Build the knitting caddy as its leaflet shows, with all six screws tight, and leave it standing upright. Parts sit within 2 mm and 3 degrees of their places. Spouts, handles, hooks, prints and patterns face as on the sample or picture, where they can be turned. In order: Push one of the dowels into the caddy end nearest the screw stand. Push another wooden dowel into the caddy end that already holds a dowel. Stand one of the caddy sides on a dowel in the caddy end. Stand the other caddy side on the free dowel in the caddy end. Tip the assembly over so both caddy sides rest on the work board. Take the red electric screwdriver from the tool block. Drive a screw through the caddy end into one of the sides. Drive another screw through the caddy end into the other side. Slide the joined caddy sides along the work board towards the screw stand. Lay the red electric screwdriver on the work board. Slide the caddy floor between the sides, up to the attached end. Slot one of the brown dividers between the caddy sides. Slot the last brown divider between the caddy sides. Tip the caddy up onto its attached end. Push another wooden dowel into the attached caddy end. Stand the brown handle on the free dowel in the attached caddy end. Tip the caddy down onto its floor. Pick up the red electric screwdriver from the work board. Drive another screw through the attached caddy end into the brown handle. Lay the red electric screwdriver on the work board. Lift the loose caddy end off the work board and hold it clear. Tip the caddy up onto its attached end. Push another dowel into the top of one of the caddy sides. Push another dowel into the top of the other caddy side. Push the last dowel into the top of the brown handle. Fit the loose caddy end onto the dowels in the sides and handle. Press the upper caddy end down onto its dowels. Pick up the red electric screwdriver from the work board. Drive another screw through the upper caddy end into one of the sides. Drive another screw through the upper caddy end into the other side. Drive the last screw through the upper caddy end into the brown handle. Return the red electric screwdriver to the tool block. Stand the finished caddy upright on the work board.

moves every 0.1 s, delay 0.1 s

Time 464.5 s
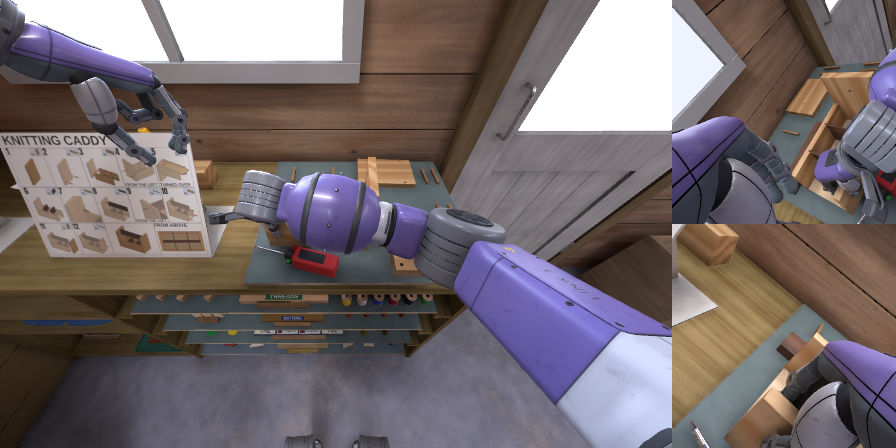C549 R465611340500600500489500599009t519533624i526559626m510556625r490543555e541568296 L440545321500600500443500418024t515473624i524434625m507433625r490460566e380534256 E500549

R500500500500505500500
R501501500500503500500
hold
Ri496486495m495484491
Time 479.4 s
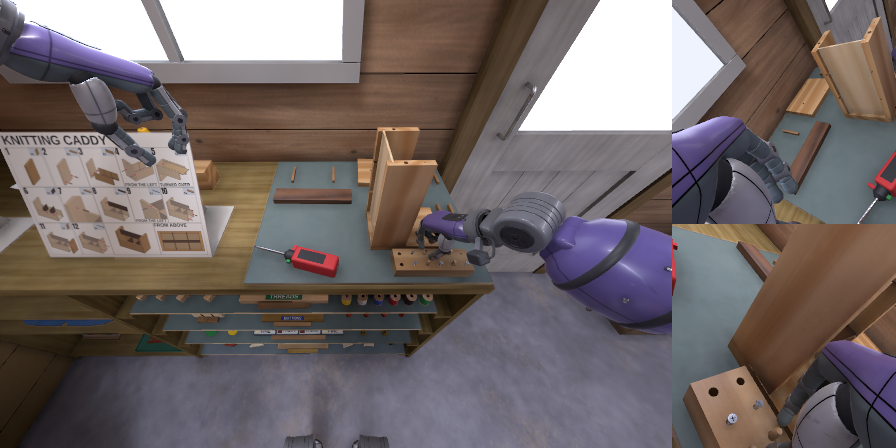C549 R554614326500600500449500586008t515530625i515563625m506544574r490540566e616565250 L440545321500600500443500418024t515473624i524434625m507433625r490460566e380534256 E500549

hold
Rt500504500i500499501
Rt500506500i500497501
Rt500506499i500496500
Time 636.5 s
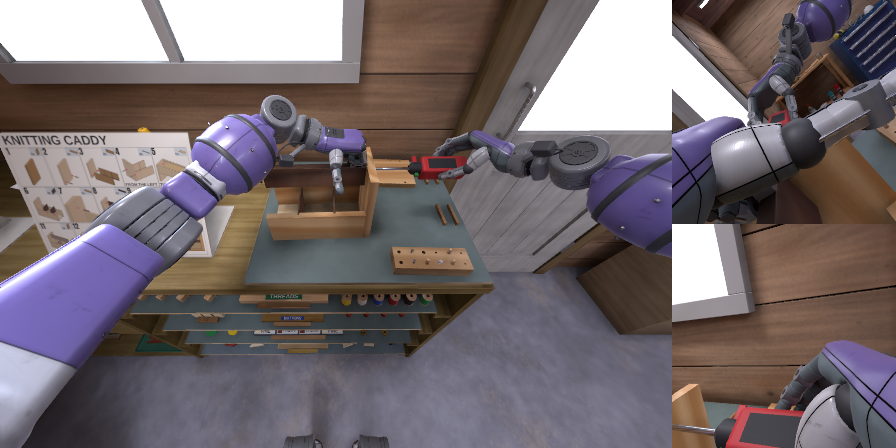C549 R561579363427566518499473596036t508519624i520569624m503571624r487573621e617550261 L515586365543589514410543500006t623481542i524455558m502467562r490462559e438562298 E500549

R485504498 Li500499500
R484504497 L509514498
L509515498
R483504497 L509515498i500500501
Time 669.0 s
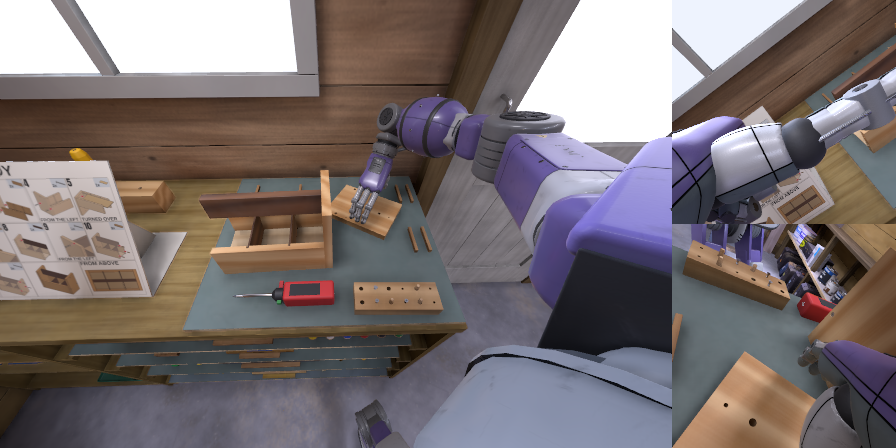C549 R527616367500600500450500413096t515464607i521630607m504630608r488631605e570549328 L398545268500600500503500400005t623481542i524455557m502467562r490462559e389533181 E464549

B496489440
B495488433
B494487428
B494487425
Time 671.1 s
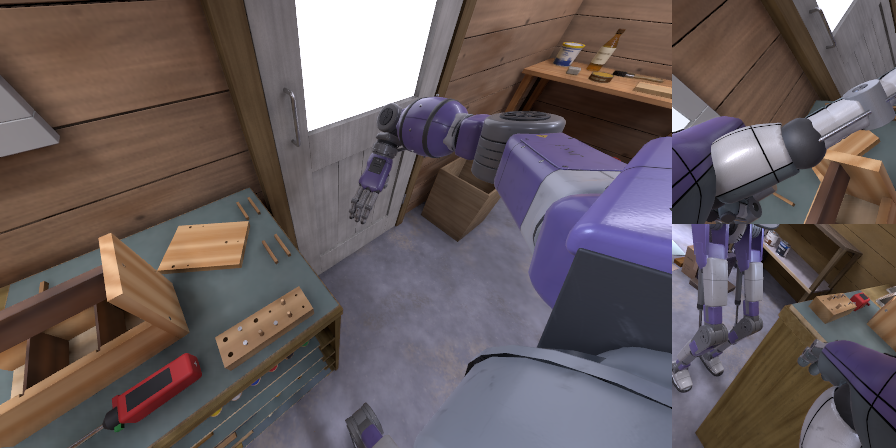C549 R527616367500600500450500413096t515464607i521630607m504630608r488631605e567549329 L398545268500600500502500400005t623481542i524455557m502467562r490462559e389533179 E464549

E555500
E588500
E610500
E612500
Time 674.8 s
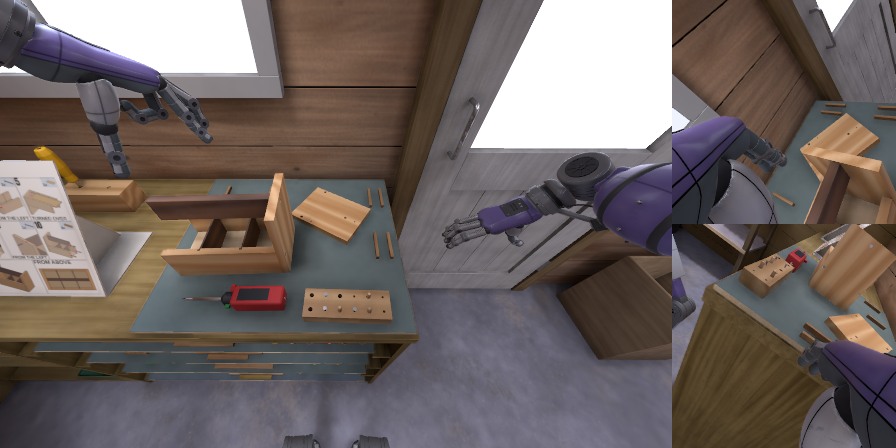C549 R586615331501600500400501506096t515464607i521630607m504630608r488631605e616548263 L441545322500600500442500419096t515512623i524398626m506394625r490459566e380533257 E501549

R475498510500519501500e503495496
R474498510501519501500
R475498509501519500500
R475498509500519500500
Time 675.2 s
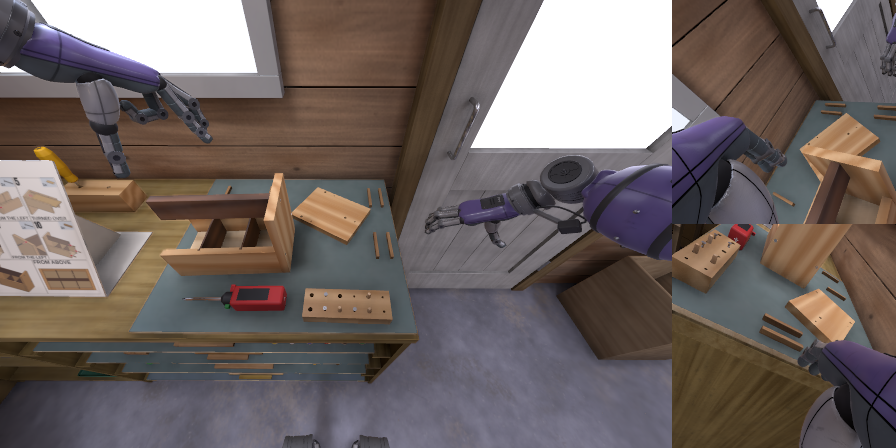C549 R575614335500600500406500534096t515464607i521630607m504630608r488631605e617547262 L441545322500600500442500419096t515512623i524398626m506394625r490459566e380533257 E501549

R475498510500519501500
R474498510500519501500
R475497509500519500500
R474498509500519500500
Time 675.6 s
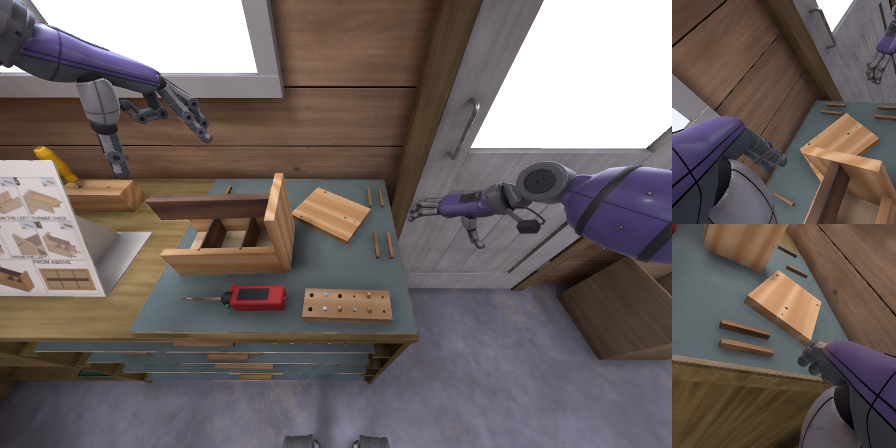C549 R564613339500600500419500559096t515464607i521630607m504630608r488631605e616546264 L441545322500600500442500419096t515512623i524398626m506394625r490459566e380533257 E501549

R475498509500519501500
R475498509500519501500
R475498510500519500500
R476498510500519500500e488502517
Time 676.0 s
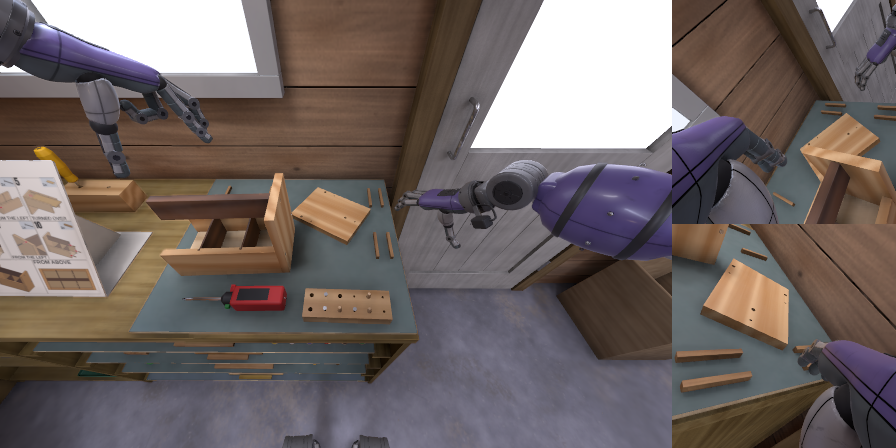C549 R553612343500600500439500579096t515464607i521630607m504630608r488631605e613547269 L441545322500600500442500419096t515512623i524398626m506394625r490459566e380533257 E501549

R475498510500519500500
R474498510501519500500
R475498510501520500500
R475498510500520500500
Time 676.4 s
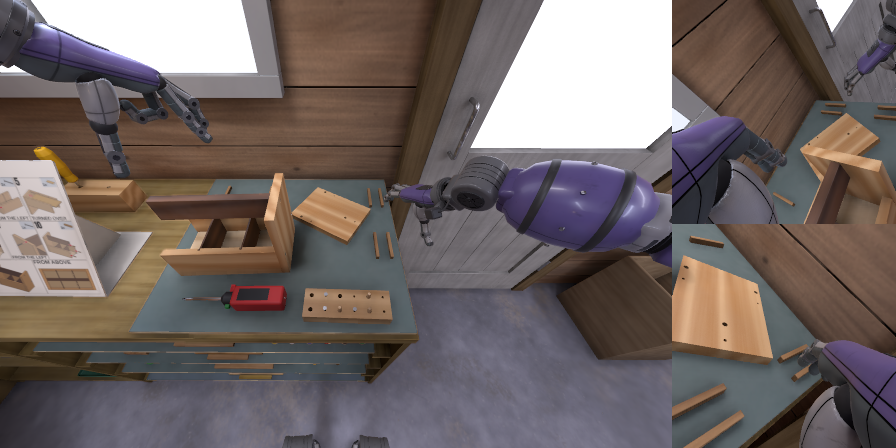C549 R542612348500600500463500593096t515464607i521630607m504630608r488631605e606550277 L441545322500600500442500419096t515512623i524398626m506394625r490459566e380533257 E501549

R475498510500519500500
R474499510500519500500
R475499509500518500500
R475498510500519500500e469505521
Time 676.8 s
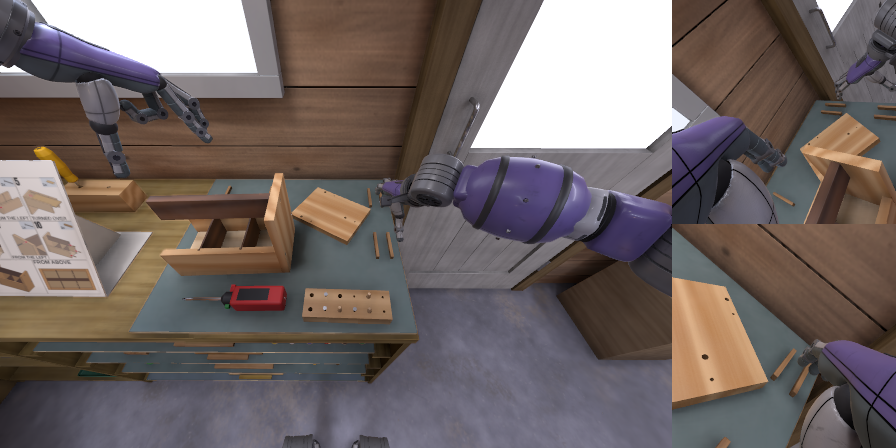C549 R531611352500600500491500600096t515464607i521630607m504630608r488631605e594554286 L441545322500600500442500419096t515512623i524398626m506394625r490459566e380533257 E501549

R476498510500519500500e468503520
R474498510501519500500e465504520
R474499509500518500500e463505518
R475498509500518500500e461504516
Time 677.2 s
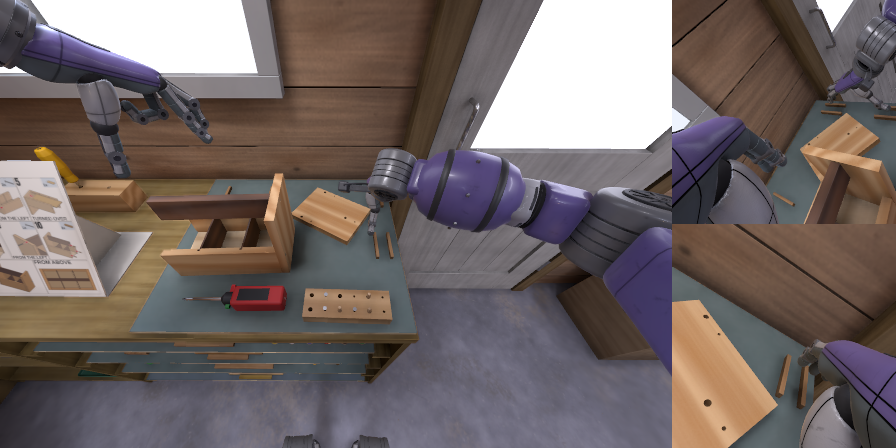C549 R520610356500600500519500598096t515464607i521630607m504630608r488631605e580555294 L441545322500600500442500419096t515512623i524398626m506394625r490459566e380533257 E501549

R475498510500519500500e459502514
R476502509500518500500
R480508507500514500500
R485516505501511500500
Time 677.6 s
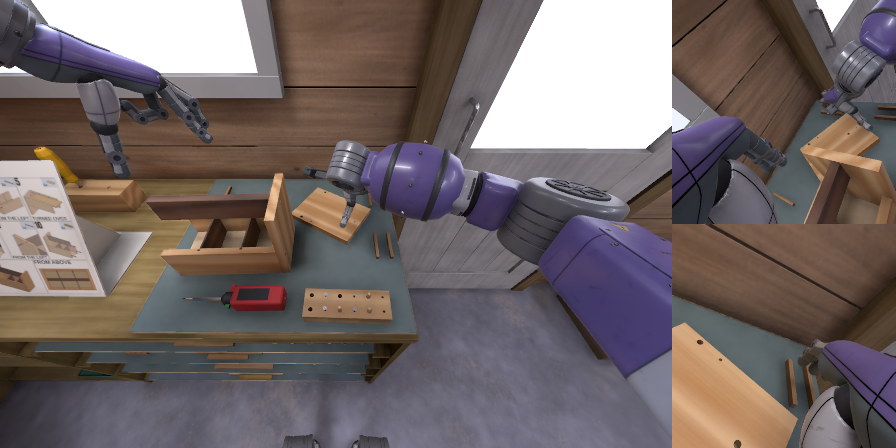C549 R510610360499600500545501589096t515464607i521630607m504630608r488631605e563557299 L441545322500600500442500419096t515512623i524398626m506394625r490459566e380533257 E501549

R492519503501506499500
R497517501
R500510501500500500500
R501504500
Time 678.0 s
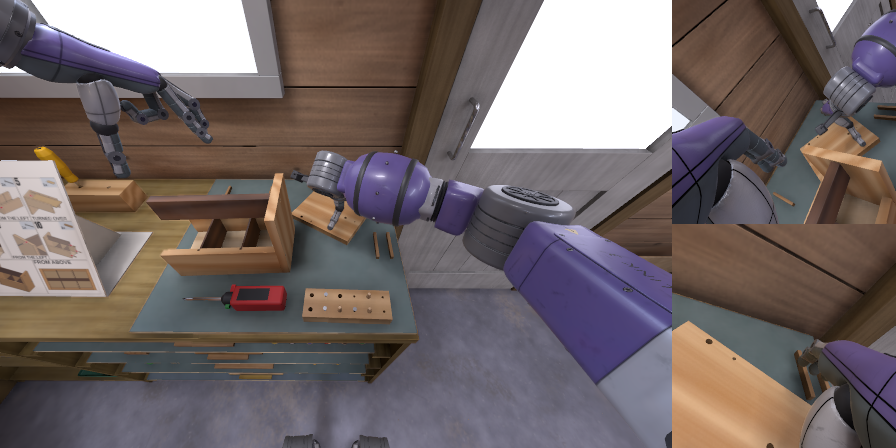C549 R507618361500600500552500586096t515464607i521630607m504630608r488631605e558561299 L441545322500600500442500419096t515512623i524398626m506394625r490459566e380533257 E501549

R500500500
hold
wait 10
R500504500
R500508500
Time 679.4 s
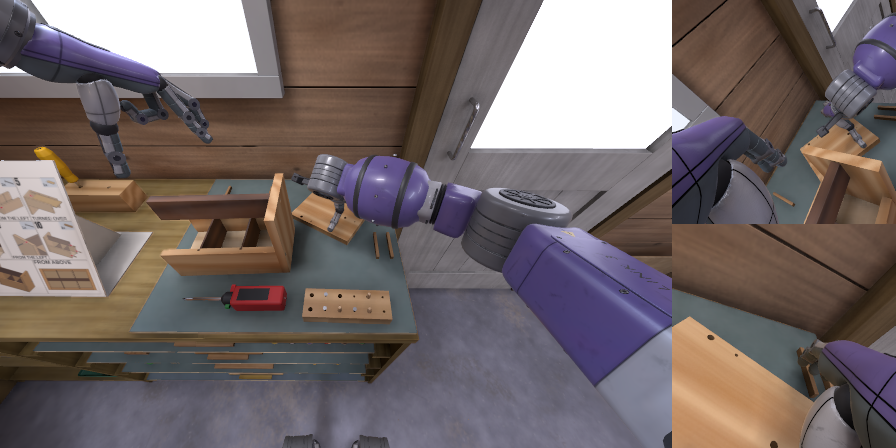C549 R507618361500600500552500586096t515464607i521630607m504630608r488631605e558561299 L441545322500600500442500419096t515512623i524398626m506394625r490459566e380533257 E501549

R499512499
R499515500
R500514500
R500510500
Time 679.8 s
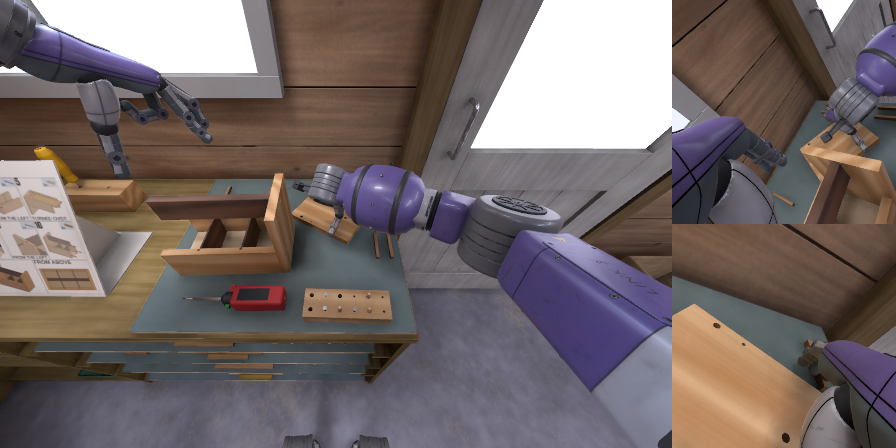C549 R507624361500600500552500586096t515464606i521630607m504630608r488631605e557564298 L441545322500600500442500419096t515512623i524398626m506394625r490459566e380533257 E501549

hold
R500503499
Rt501500500
hold
hold
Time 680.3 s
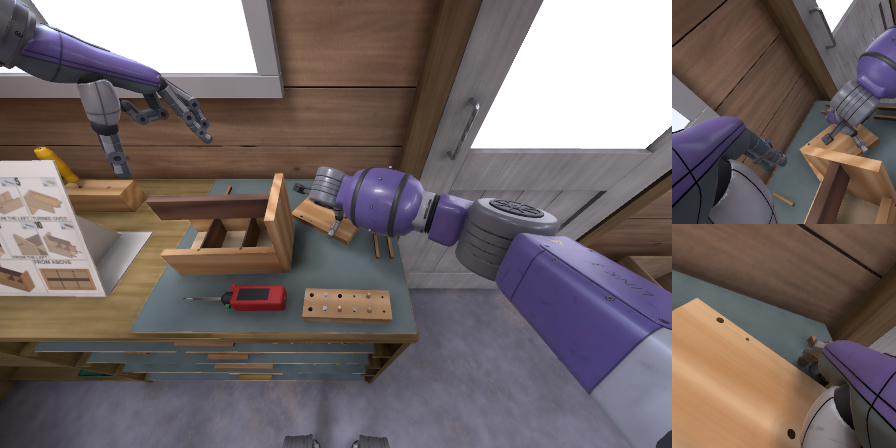C549 R507625361500600499552501586096t515463606i521630607m504630608r488631605e556564297 L441545322500600500442500419096t515512623i524398626m506394625r490459566e380533257 E501549

Ri500498502m500499502r500498502
Ri500494505m500495505r500495505
Rr500495505
Ri500494505m500495505r500494505
Ri500495504m500495504r500493505
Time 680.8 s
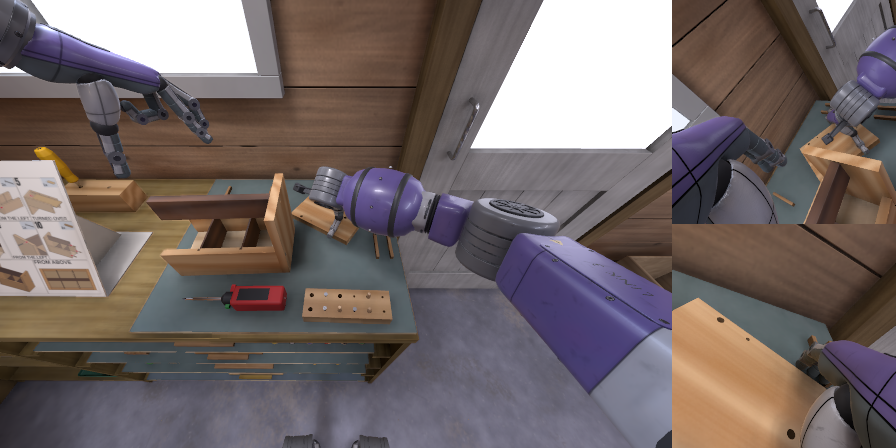C549 R507625361499600499552501586096t515463605i521625612m504626612r488626609e556564298 L441545322500600500442500419096t515512623i524398626m506394625r490459566e380533257 E501549

Ri500495504m500494504r500493504
Ri500494504m500494504r500494504
Ri500494504m500495504r500495504
Ri500499501m500495504r500496503
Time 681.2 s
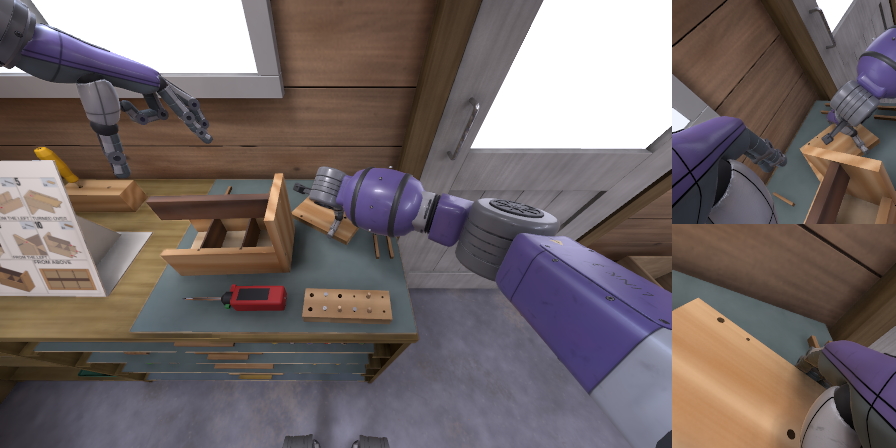C549 R507625361500600500552501586096t515463605i521619616m504620617r488618615e556564298 L441545322500600500442500419096t515512623i524398626m506394625r490459566e380533257 E501549

Rm500494504r500495503
R500504499i500501499m500493504
Rm500492504r500499500
Rm500491504
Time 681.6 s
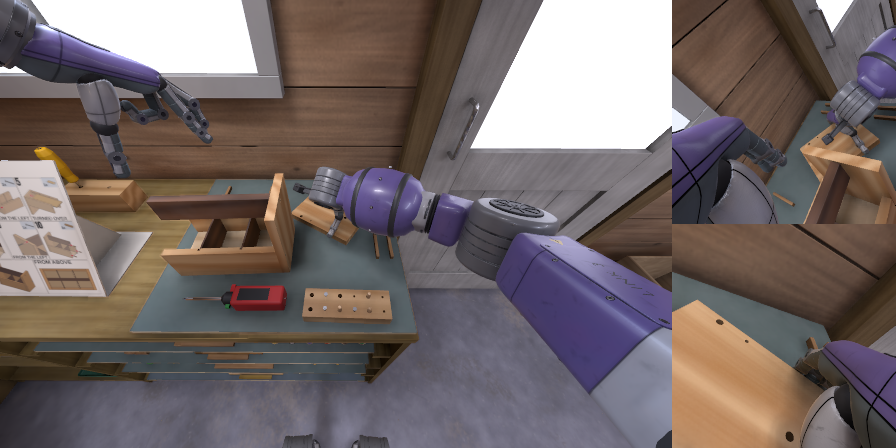C549 R507624361500600501552499586096t516463605i521619616m504619620r488615617e556564298 L441545322500600500442500419096t515512623i524398626m506394625r490459566e380533257 E501549

Rm500490504
hold
Rm500490504
hold
Rm500490504
Rm500489504
hold
Rm500489504
Rm500488504
hold
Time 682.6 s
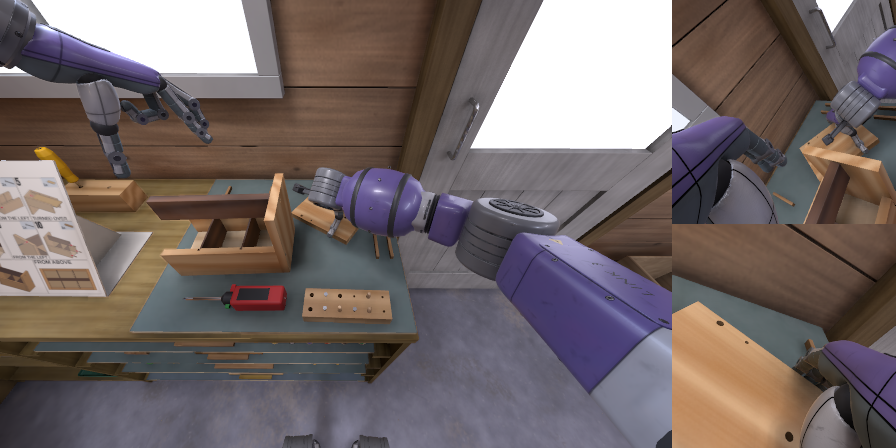C549 R507624362501600502552498586096t516463605i521619616m504616622r488616616e556564298 L441545322500600500442500419096t515512623i524398626m506394625r490459566e380533257 E501549

hold
hold
Rm500488503
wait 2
Rm500491502
Rt499506505i500495502
Rt499513509i500490504m500488502r500497501
Rt499517511i500488505m500486503
Rt500512508i500493503m500488503
Rt499506503i500496502m500490503r500498501
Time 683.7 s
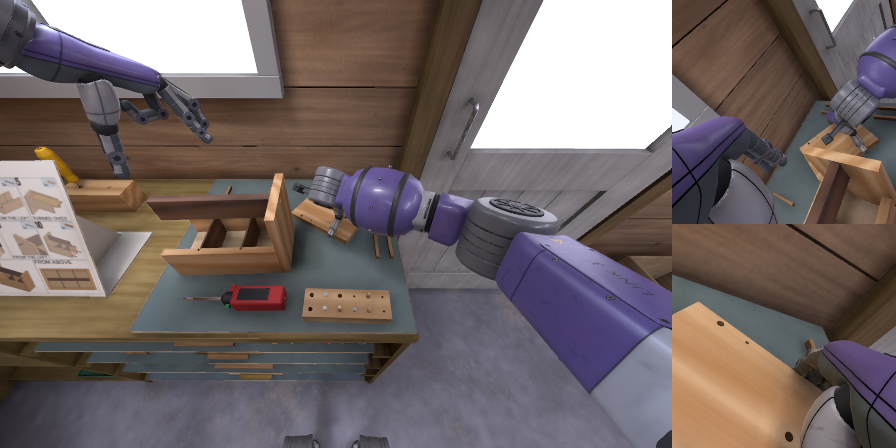C549 R506624361499600500551501586096t517469612i521619616m504618621r487618615e556564298 L441545322500600500442500419096t515512623i524398626m506394625r490459566e380533257 E501549

Rr500496501
Ri500491504
Rt500503501i500497501m500492502r500499500
Rt501505503i500499500r500501500
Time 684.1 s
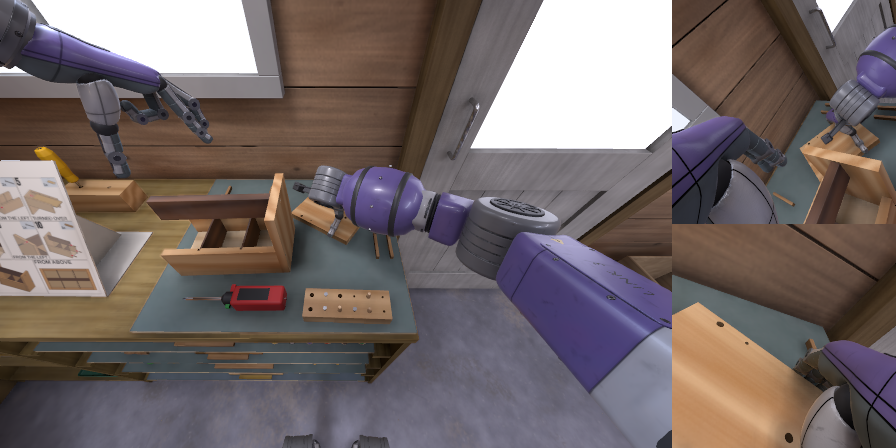C549 R507624361500600501552499586096t515465607i521616617m504616622r487615616e556564298 L441545322500600500442500419096t515512623i524398626m506394625r490459566e380533257 E501549

Rt501506504
Rr500501500
Rt501507505i500499501m500493502r500499500
hold
hold
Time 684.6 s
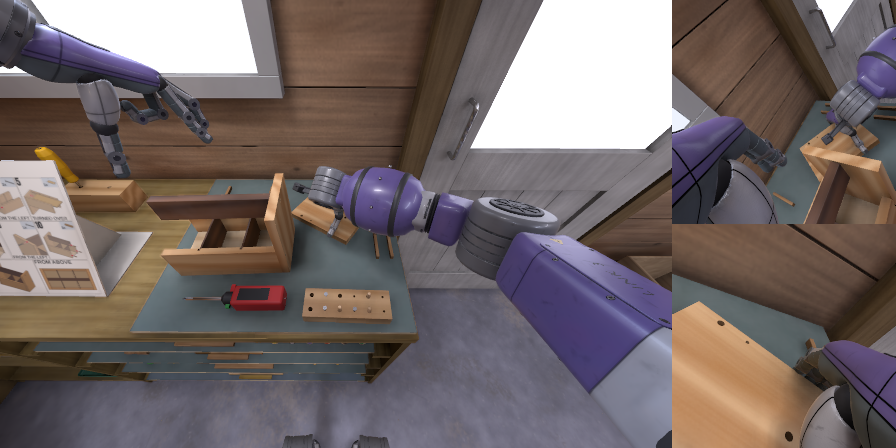C549 R507624361500600501551499586096t517465608i521618616m504616621r487616616e556564298 L441545322500600500442500419096t515512623i524398626m506394625r490459566e380533257 E501549

R500506500499498500500
R499506502499496500500
R498505505500491500500t499506504m501494502r501501500e504497501
R497505508500486500500
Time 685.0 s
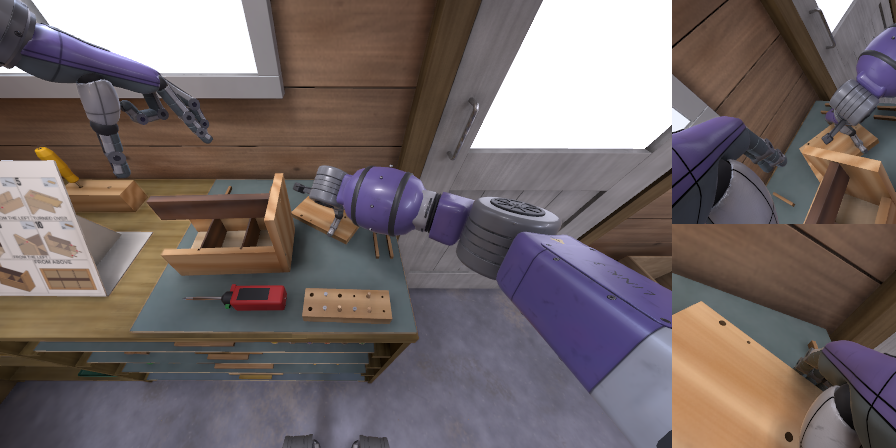C549 R506624362500600501546499589096t517465608i520618616m502616621r487616616e557563298 L441545322500600500442500419096t515512623i524398626m506394625r490459566e380533257 E501549

R499504511499482500500
R502504513500481500500t498506505r500499501
R505505514500480500500
R506504514500480500500
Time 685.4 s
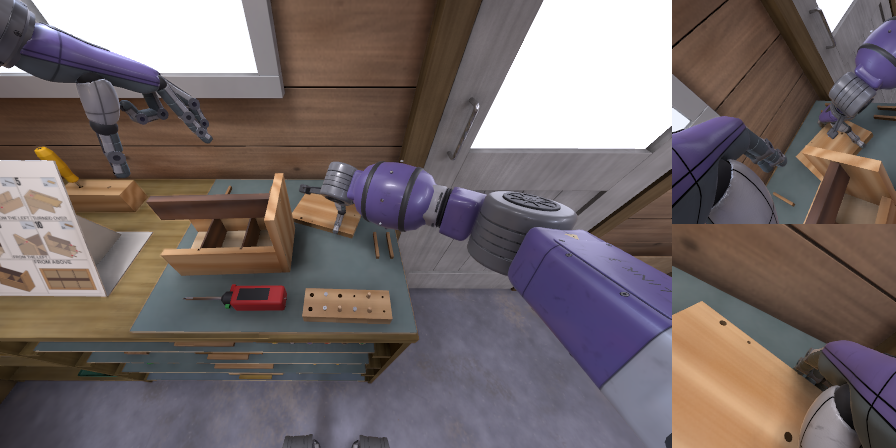C549 R506624368500600500521500598096t518465609i520618616m503615621r488617616e561561298 L441545322500600500442500419096t515512623i524398626m506394625r490459566e380533257 E501549

R507504514500481500500t496506504i501499501m502495502r500498501
R507504512500482500500
R506504509500485500500
R504505506500489500500e506497500
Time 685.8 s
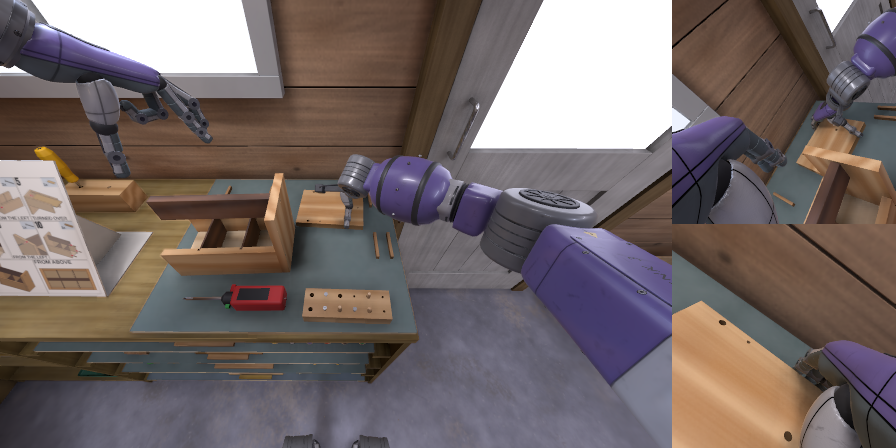C549 R509624372500600500497500600096t517466609i521619617m503616622r488616617e565560298 L441545322500600500442500419096t515512623i524398626m506394625r490459566e380533257 E501549

R502505503501493500500e503497500
R502504501e502500499
R502504501500499500500e501502499
hold
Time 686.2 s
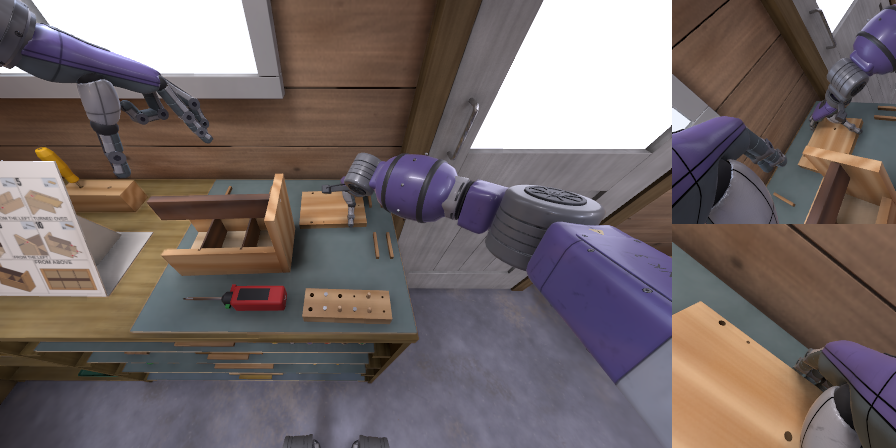C549 R509624373500600500491500600096t516466609i521619617m504616622r488616617e565559298 L441545322500600500442500419096t515512623i524398626m506394625r490459566e380533257 E501549

hold
hold
Rt499506503
hold
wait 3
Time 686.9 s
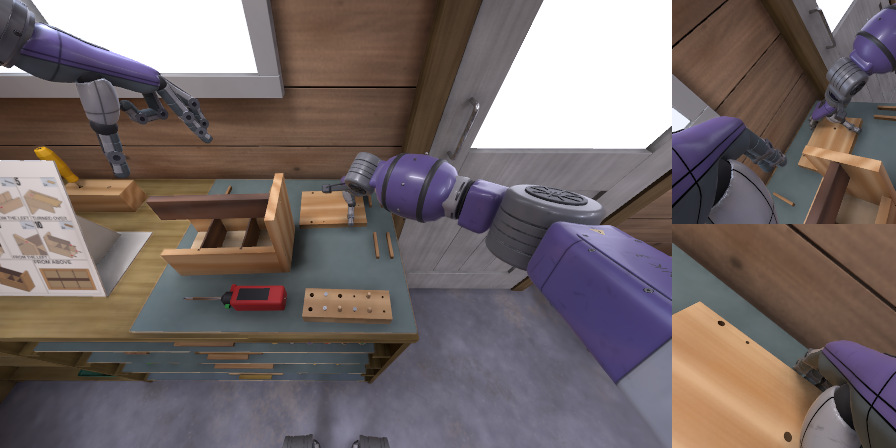C549 R509624373500600500491500600096t517466608i521619617m504616622r488616617e565559298 L441545322500600500442500419096t515512623i524398626m506394625r490459566e380533257 E501549

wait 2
R502505497
R503505494
R503504488
R503504482500501500500
R502504477
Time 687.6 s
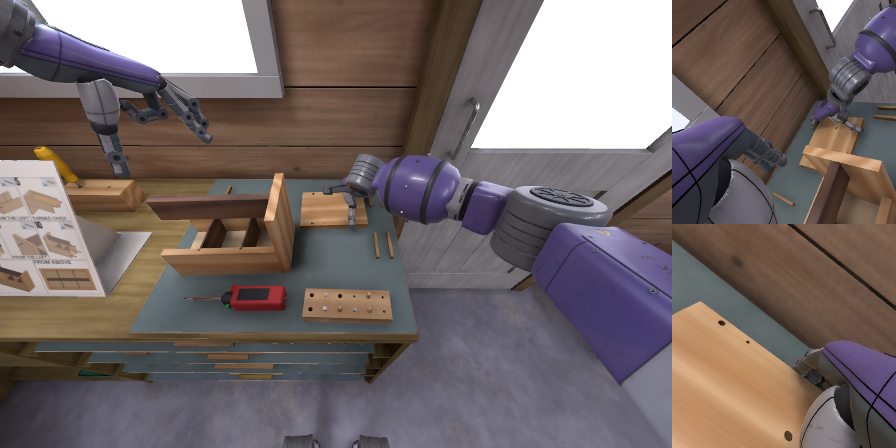C549 R510624370500600500491500600096t516466608i521619617m504616622r488616617e569559297 L441545322500600500442500419096t515512623i524398626m506394625r490459566e380533257 E501549

R501504474
R501504472
R501504472e515502493
R500504472e514502494
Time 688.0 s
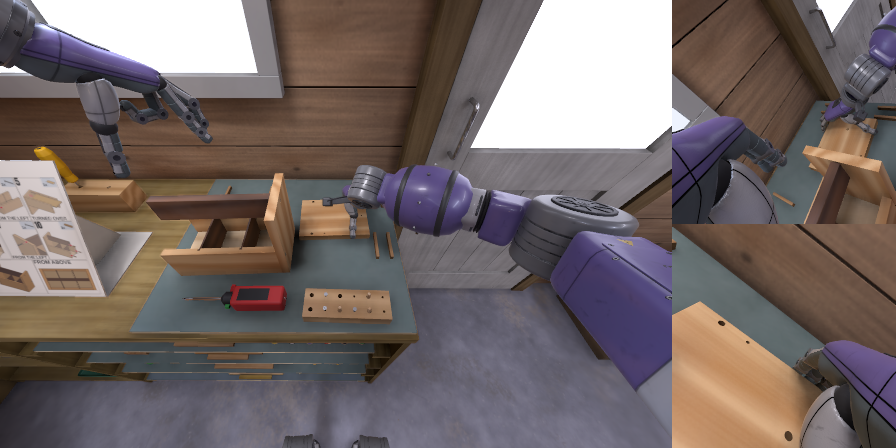C549 R510624360500600500492500600096t516466608i521619617m504616622r488616617e576561294 L441545322500600500442500419096t515512623i524398626m506394625r490459566e380533257 E501549

R500504472e513503493
R500505473e511505493
R500505476e509505493
R501506481e507505495
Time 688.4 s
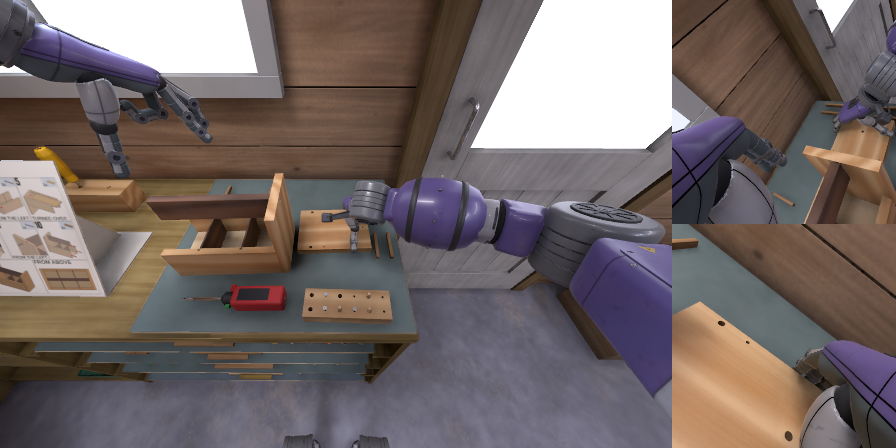C549 R510624349499600500492500600096t516466608i521619616m504617622r488617616e580562292 L441545322500600500442500419096t515512623i524398626m506394625r490459566e380533257 E501549

R501506487
hold
Rt500505504i499497501m500493502r499498500
R501506497
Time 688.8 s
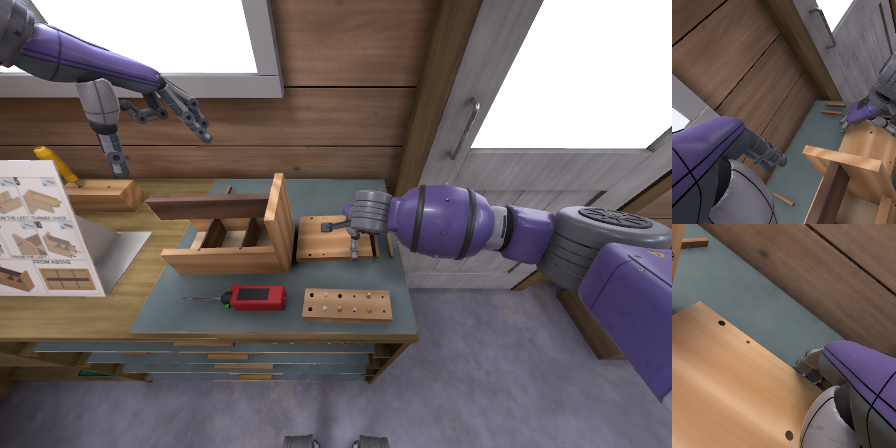C549 R510624345500600500492500600096t516466609i521619616m504617621r488617616e581562291 L441545322500600500442500419096t515512623i524398626m506394625r490459566e380533257 E501549

hold
Rr500500499
hold
hold
Rr500501499
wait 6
R501505497502500500500
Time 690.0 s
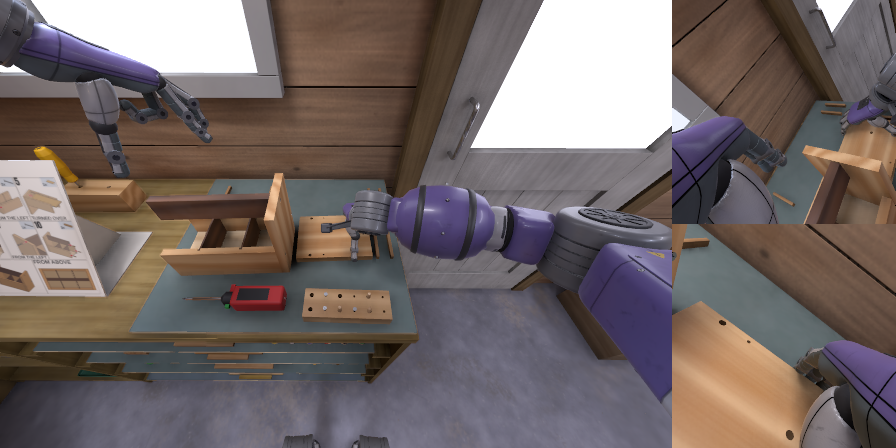C549 R510624345500600500492500600096t516466609i520619616m504617621r487618614e581562291 L441545322500600500442500419096t515512623i524398626m506394625r490459566e380533257 E501549

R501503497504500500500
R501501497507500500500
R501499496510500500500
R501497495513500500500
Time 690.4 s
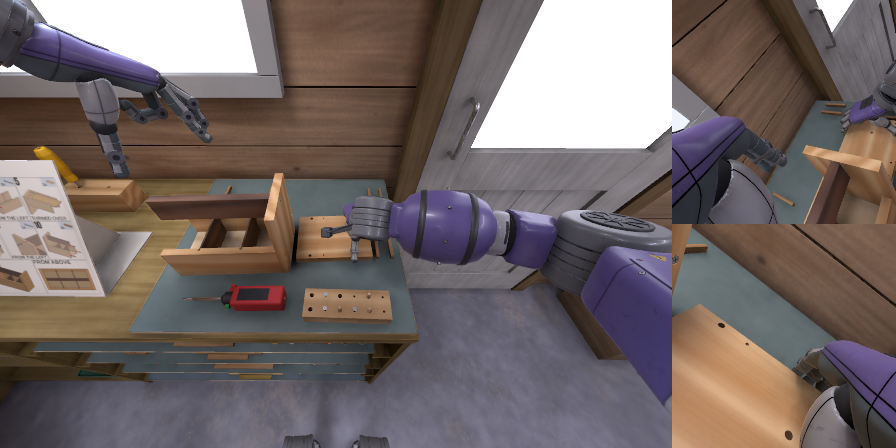C549 R510623345499600508492492599096t516465608i520619616m504618622r487618614e583563290 L441545322500600500442500419096t515512623i524398626m506394625r490459566e380533257 E501549

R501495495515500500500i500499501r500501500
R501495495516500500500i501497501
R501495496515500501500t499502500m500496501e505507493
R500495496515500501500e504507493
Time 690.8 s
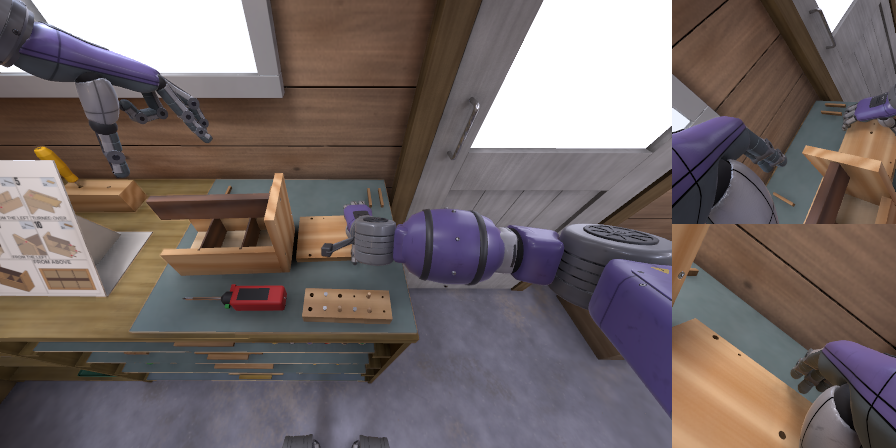C549 R510620344499596528492472596096t516468610i521615618m504610623r487619614e585566287 L441545322500600500442500419096t515512623i524398626m506394625r490459566e380533257 E501549

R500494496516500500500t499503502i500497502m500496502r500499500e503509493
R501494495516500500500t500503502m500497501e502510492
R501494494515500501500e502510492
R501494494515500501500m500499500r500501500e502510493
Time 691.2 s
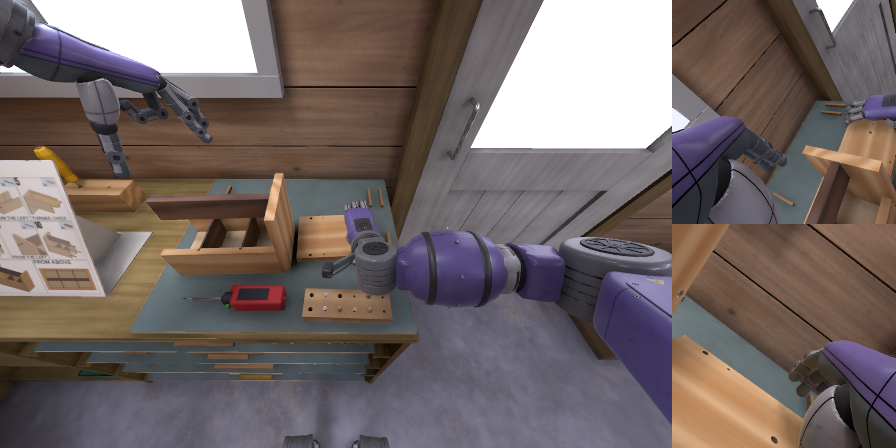C549 R510616342498587549492451587096t515470611i521613619m504606625r487618614e586570284 L441545322500600500442500419096t515512623i524398626m506394625r490459566e380533257 E501549

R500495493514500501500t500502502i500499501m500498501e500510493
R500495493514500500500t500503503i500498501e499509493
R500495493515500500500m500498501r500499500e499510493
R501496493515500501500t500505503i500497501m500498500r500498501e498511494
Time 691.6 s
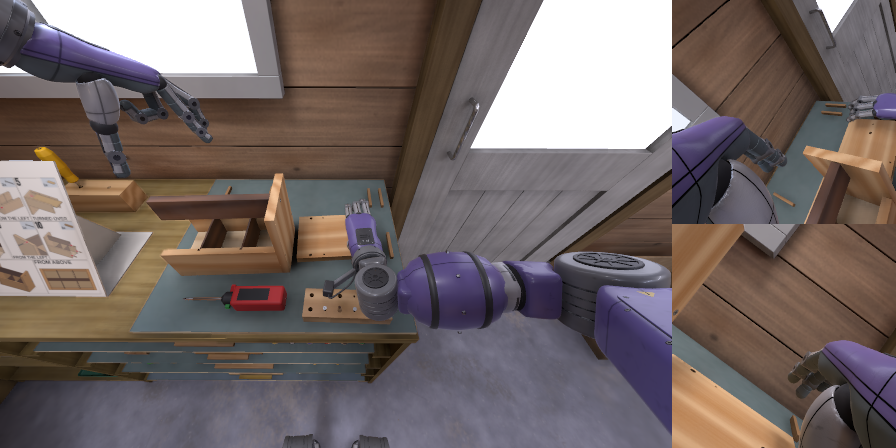C549 R510613340497576565493435575096t514471613i521611620m504604626r487619614e587573281 L441545322500600500442500419096t515512623i524398626m506394625r490459566e380533257 E501549

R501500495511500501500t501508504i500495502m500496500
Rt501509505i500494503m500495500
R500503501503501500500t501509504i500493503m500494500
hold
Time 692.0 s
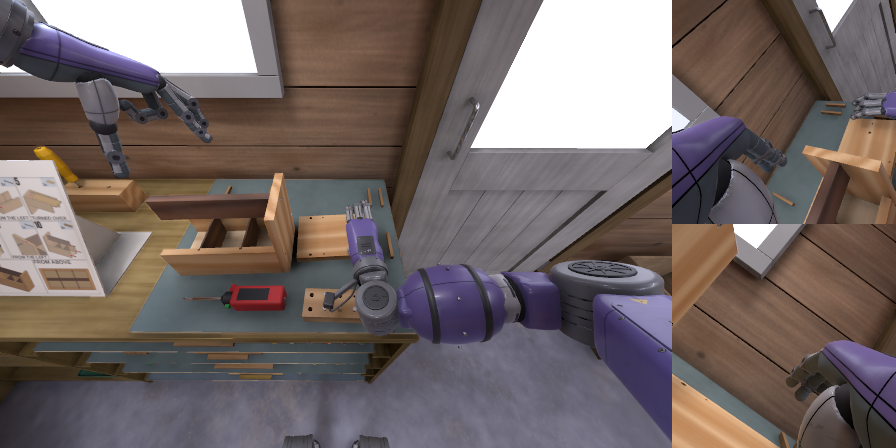C549 R510612338497569572494428569096t514481618i521605623m504599626r487618615e586575280 L441545322500600500442500419096t515512623i524398626m506394625r490459566e380533257 E501549

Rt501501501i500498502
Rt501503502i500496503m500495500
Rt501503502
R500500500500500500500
